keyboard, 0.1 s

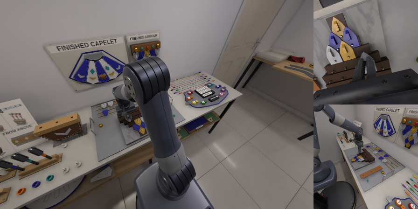R -192 577 432, 0 100 -1, -88 -1 -47, 8. Base. Camera 675, 0 72 70, 100 0 0

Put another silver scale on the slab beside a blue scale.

> d7 f5 s10 x2
